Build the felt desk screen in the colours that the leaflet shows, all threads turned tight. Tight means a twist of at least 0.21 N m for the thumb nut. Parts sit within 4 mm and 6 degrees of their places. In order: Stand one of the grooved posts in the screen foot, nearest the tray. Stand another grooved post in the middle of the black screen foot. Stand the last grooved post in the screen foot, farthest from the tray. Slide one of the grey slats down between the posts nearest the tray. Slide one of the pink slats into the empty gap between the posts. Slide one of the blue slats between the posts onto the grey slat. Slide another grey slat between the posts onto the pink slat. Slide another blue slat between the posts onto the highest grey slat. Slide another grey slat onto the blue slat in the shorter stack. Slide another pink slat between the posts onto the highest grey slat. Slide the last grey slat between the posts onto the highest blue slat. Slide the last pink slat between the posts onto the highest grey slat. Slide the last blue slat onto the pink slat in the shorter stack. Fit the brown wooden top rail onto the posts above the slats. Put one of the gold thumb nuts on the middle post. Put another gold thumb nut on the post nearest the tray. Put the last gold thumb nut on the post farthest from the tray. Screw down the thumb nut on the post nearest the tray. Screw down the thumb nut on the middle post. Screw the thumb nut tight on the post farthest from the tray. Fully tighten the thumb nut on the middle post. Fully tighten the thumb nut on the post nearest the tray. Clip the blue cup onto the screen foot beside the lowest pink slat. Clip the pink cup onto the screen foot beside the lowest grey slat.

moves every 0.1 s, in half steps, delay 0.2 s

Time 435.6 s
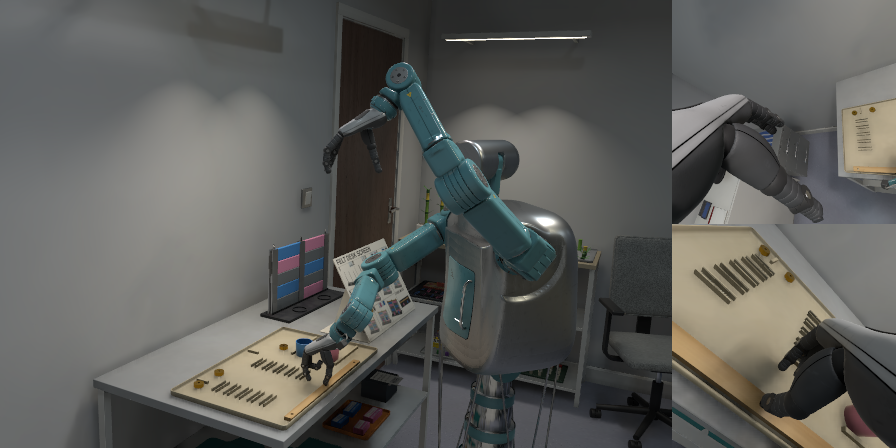C511 R493682634500600500411500545022t515520624i515571625m506543575e538619691 L512533593500600500599500516097t515512623i521394624m504394625e569538561

R482504510t501504500
R483502512
R490494507
R500482500t500499500
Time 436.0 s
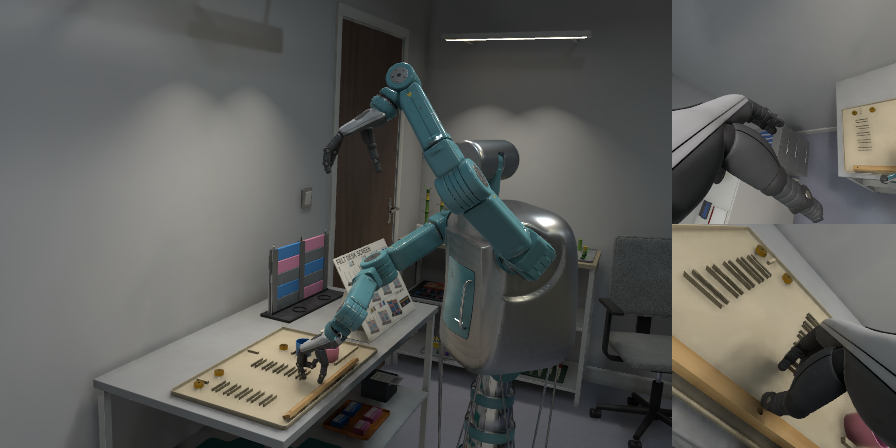C511 R490683636500600500411500545019t516523624i515571625m506543575e537619692 L512533593500600500599500516097t515512623i521394624m504394625e569538561

R514478491
R524480487t499498500
R528484485
R525488488
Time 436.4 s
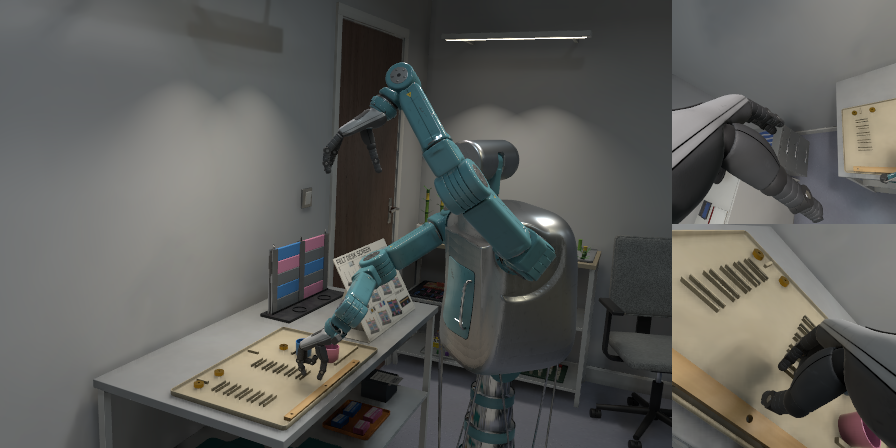C511 R493678635500600500411500545020t515522624i515571625m506543575e537618693 L512533593500600500599500516097t515512623i521394624m504394625e569538561

R515492493
hold
hold
R500500500
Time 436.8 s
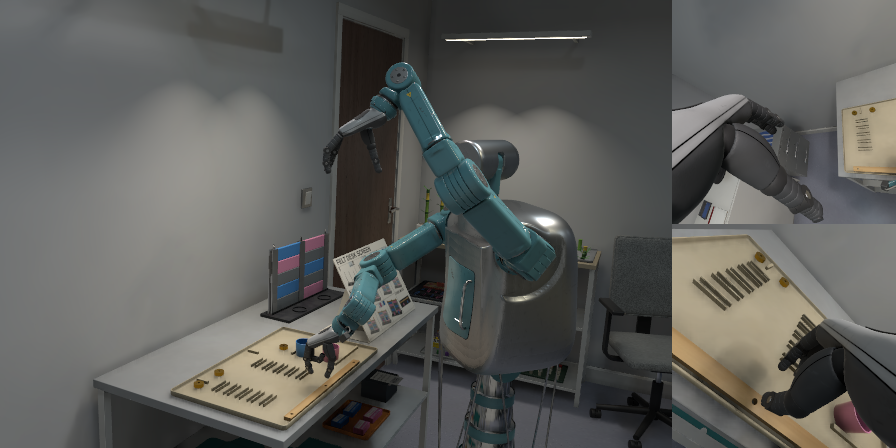C511 R496677633500600500411500545020t515522624i515571625m506543575e537618692 L512533593500600500599500516097t515512623i521394624m504394625e569538561

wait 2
B502502500
B507509500
B515521500
B524532500
B530540500
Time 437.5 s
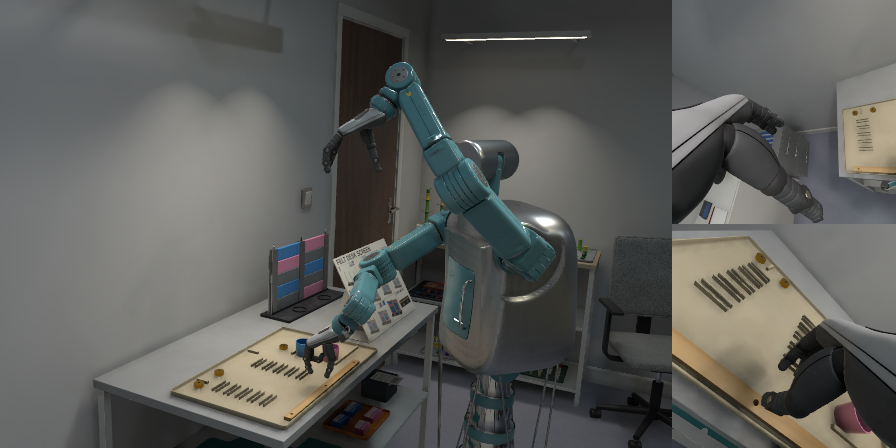C511 R493676629500600500411500545020t515522624i515571625m506543575e535618687 L510533590500600500599500516097t515512623i521394624m504394625e566538556

B534544499
B534545499
B531542500
B526535500
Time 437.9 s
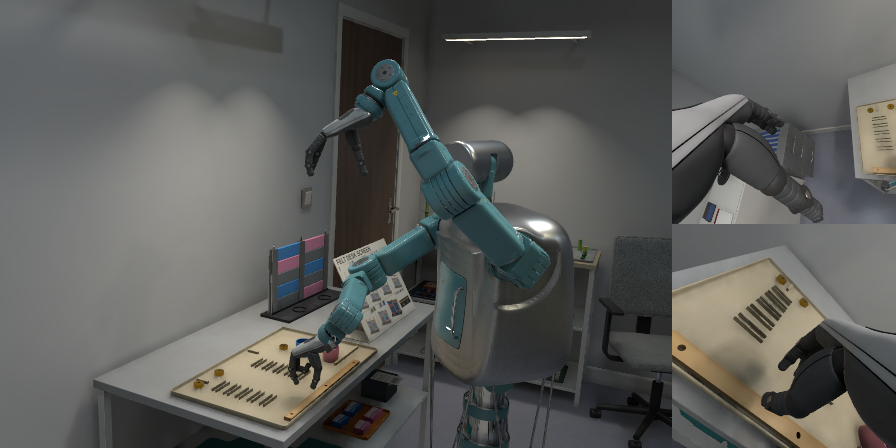C511 R483677611500600500411500545020t515522624i515571625m506543575e524618667 L500533571500600500599500516097t515512623i521394624m504394625e555538535

B519525500
B510513500
hold
hold
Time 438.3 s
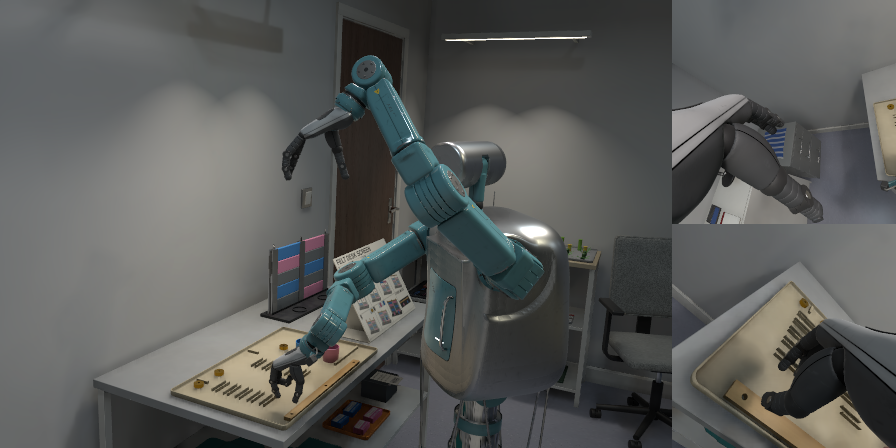C511 R475677595500600501411500545020t515522624i515571625m506543575e517618653 L491533554500600500599499516097t515512623i521394624m504394625e548538522

hold
hold
hold
hold
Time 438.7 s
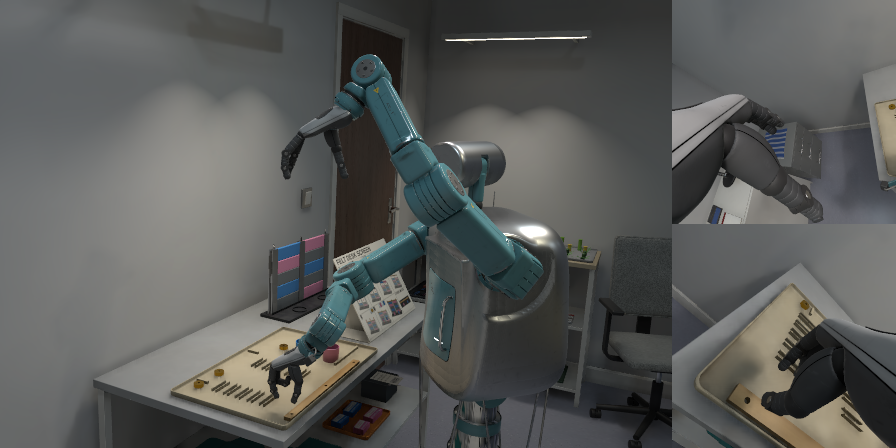C511 R475677595500600500411500545020t515522624i515571625m506543575e517618654 L492533555500600500599500516097t515512623i521394624m504394625e548538523

hold
hold
hold
R501500496499496496500t500497500i500503500
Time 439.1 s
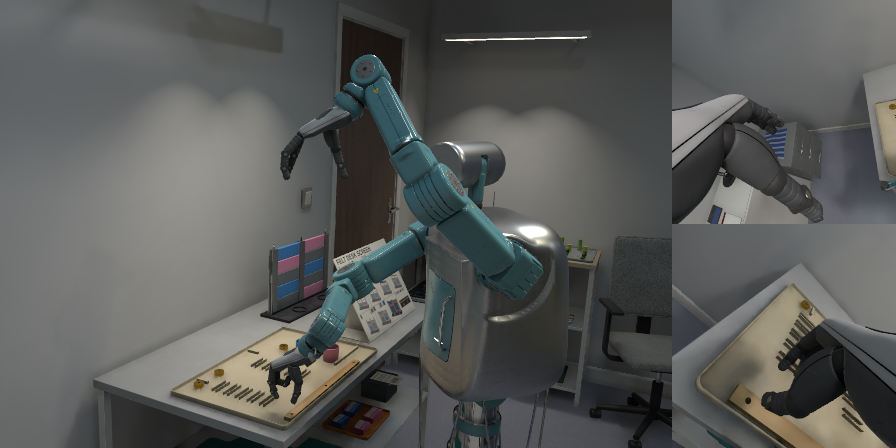C511 R475677595500600500411500545020t515522624i515571625m506543575e517618654 L492533555500600500599500516097t515512623i521394624m504394625e548538522

R507500490497492492500
R510500481494486486500e494488500
R515502473493480479500e490480499
R516504469492476473500e493484496
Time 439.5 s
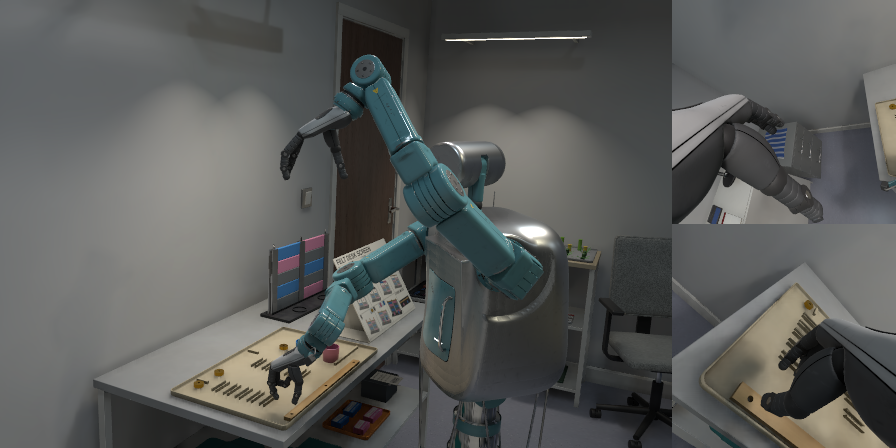C511 R476677594504600499409504542024t515520624i515574625m506543575e516617654 L492533555500600500599500516097t515512623i521394624m504394625e548538522

R519504466491474472500e497490492
R518502467491474475500e497488489
R517502471491478478500e497484489
R511508480494486483500e500490489
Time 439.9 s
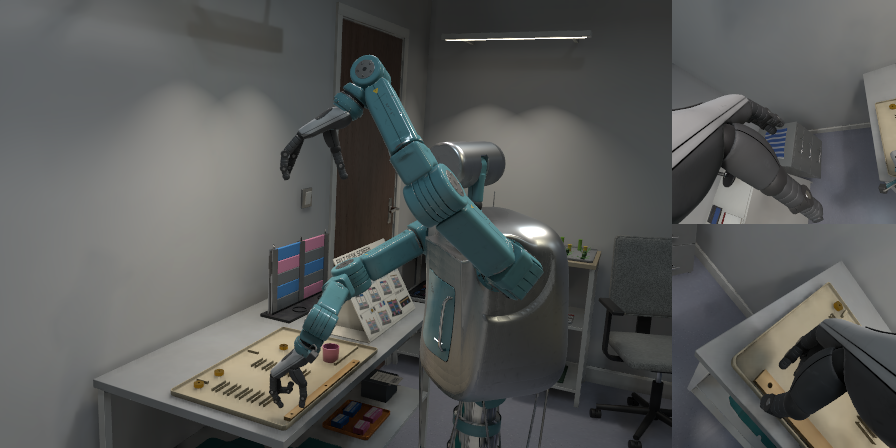C511 R481677587523597495406524524025t515519624i515574625m506543575e515614652 L492533555500600500599500516097t515512623i521394624m504394625e548538522

R505516489497492492500
R501520496499496496500
R500518503
R495510511
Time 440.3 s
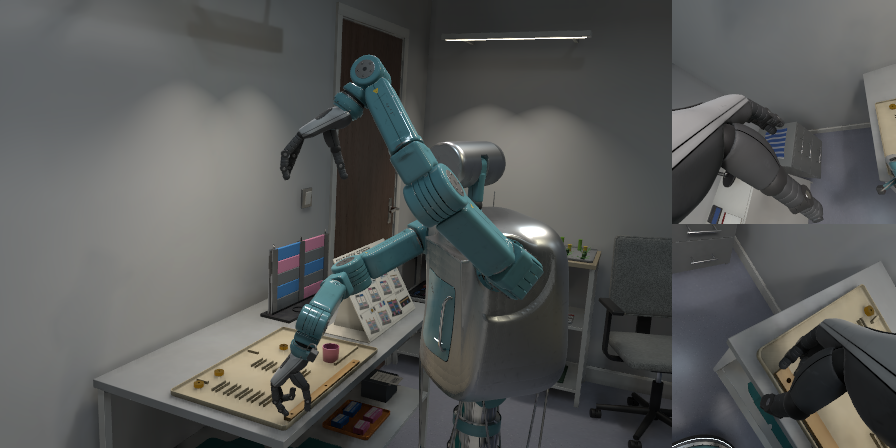C511 R483680583534594495407534514025t515519624i515574625m506543575e516614650 L492533555500600500599500516097t515512623i521394624m504394625e548538522

R490504521
R489502526
R491500527
R491500527i499501500
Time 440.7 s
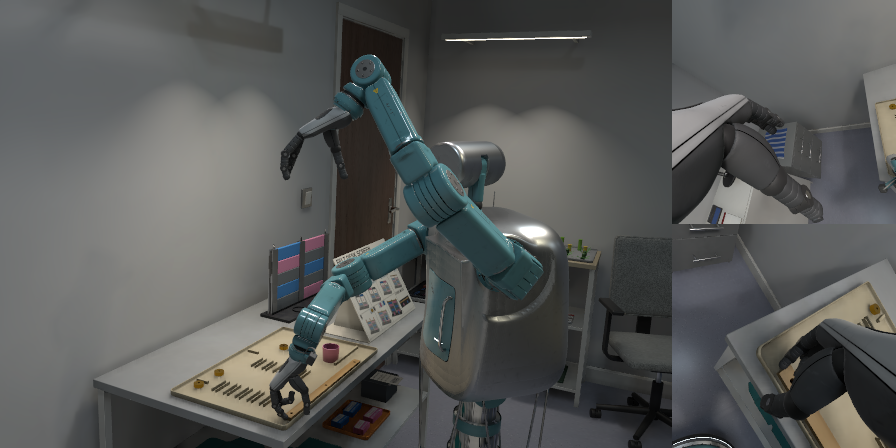C511 R482682586534594495407534514024t515519624i516574625m506543575e515615653 L492533555500600500599500516097t515512623i521394624m504394625e548538522

R489500526
R489500526
R489500526
R492500526
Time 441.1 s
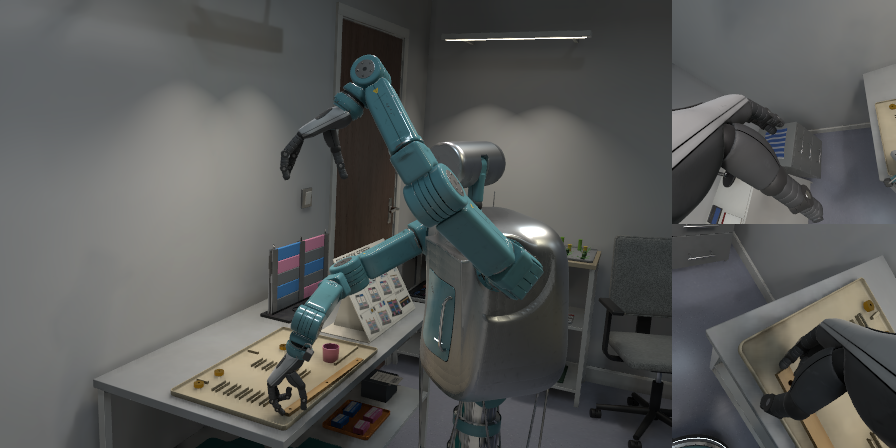C511 R479682592534594495407534514025t515519624i515575625m506543575e514615659 L492533555500600500599500516097t515512623i521394624m504394625e548538522

R492500523
R495494511
R499486501501502501500
R501486496503506506500
